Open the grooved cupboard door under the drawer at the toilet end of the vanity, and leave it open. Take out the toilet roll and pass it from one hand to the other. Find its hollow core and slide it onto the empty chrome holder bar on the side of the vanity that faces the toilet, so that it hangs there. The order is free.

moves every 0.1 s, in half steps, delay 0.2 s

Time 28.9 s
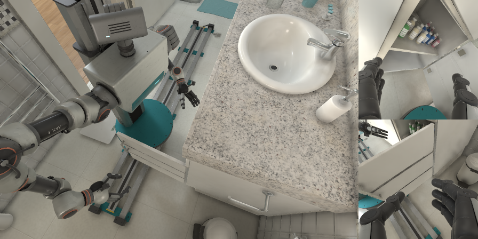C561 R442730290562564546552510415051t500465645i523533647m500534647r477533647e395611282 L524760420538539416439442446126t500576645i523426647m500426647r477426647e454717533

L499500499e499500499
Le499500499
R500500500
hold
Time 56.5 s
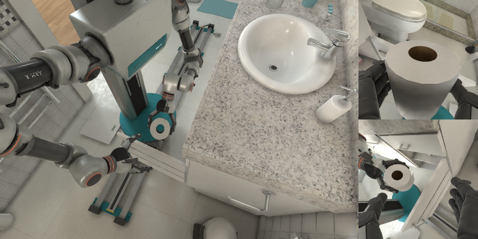C561 R469689313553568550522546414120t500430645i523568647m500568646r477568646e409569292 L484714354477566428403481514090t500556645i523449646m500449646r477449646e526709462

R509494503502502504500e501498501 L469480425
R507496504502502504500e504496501 L480486451500502500500e501476446
Re504498501 L491494478e512484473
L500498494
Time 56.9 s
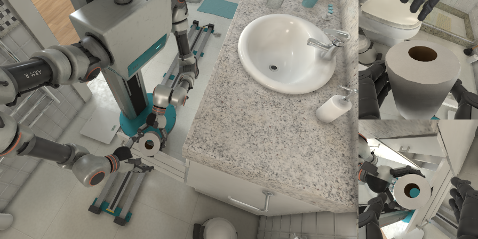C561 R472687313552569551517550415120t500430645i523568647m500568646r477568646e409568293 L474708330475567430403482517090t500556645i523449646m500449646r477449646e519705440

hold
hold
hold
hold
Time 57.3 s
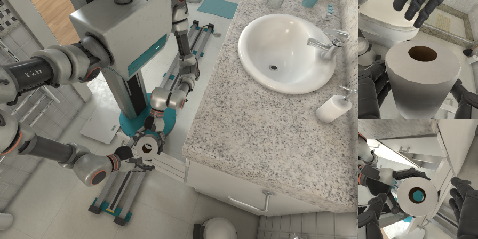C561 R472687314552569551516550415120t500430645i523568647m500568646r477568646e410568293 L473707327475567430403482517090t500556645i523449646m500449646r477449646e521703436

hold
L501502499
hold
hold
R499514513
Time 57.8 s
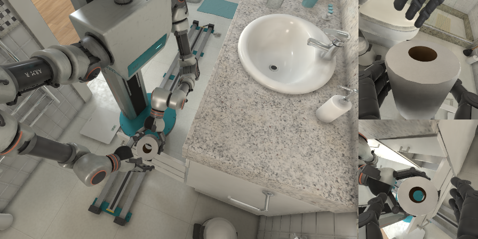C561 R472687314552569551516550415120t500430645i523568647m500568646r477568646e410568293 L473707327475567430403482517090t500556645i523449646m500449646r477449646e521703436

R499528524497500500500
R498536526
R498538523497502500500 Lt500493501i500508501
R498538523
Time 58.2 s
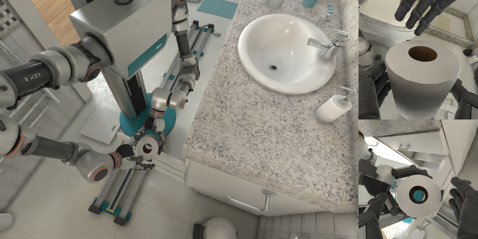C561 R472691317552569550517549415120t500430645i523568647m500568646r477568646e407572291 L473707327475567430403482517090t500556645i523449646m500449646r477449646e521703436

R496532519
R499518510
hold
hold
